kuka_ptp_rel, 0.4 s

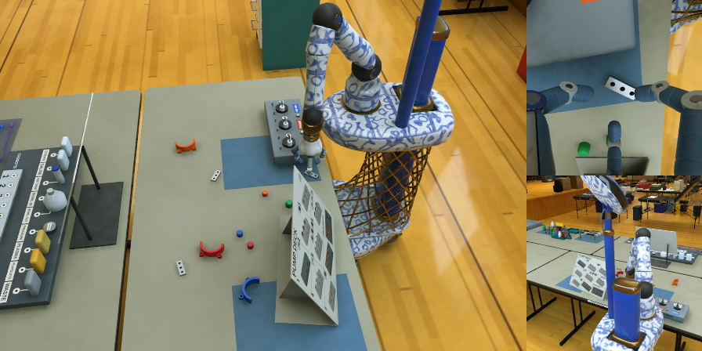R joints -22 33 20 134 -38 18 -63, 306 212 851, 0 0 -100, -76 65 0, 54, tips 0 -35 136, 30 18 136, -30 18 136. Torso joints 579. Base. Camera 618 1474 2166, -7 -68 -73, -99 12 -1

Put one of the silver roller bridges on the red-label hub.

PTP_REL {A1 -2.42, A2 2.84, A3 -3.04, A4 -0.48, A5 -2.47, A6 -2.68, A7 1.41}
GRIP(54.1)
